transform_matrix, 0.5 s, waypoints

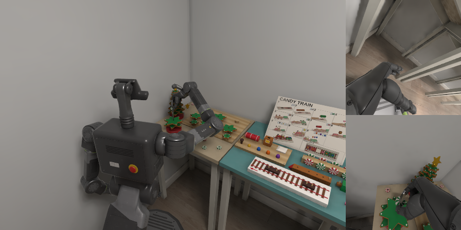R 542 -37 1044, -25 32 -91, 79 61 0, 16, tips 15 23 124, 15 63 125, 7 45 65, -10 42 58, -22 41 53. L 180 0 494, -18 -96 -22, -94 10 33, 96, tips 15 12 123, 21 -106 124, 4 -106 125, -13 -107 122, -28 -104 102. Base. Camera -620 -468 1670, 82 31 -49, 32 -95 -6
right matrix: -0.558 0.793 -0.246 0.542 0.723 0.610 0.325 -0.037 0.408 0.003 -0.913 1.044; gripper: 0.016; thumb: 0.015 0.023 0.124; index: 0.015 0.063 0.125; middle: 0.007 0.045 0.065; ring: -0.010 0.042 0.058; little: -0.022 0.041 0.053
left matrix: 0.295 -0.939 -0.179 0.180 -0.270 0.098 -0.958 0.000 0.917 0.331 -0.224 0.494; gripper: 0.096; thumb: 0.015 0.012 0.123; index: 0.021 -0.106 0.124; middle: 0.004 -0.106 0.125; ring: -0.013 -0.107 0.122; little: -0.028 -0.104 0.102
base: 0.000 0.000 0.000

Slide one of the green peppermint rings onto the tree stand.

right matrix: -0.558 0.793 -0.245 0.542 0.724 0.610 0.323 -0.037 0.406 0.003 -0.914 0.956; gripper: 0.001; thumb: 0.016 0.028 0.124; index: 0.015 0.057 0.124; ring: -0.010 0.042 0.057; little: -0.021 0.041 0.052
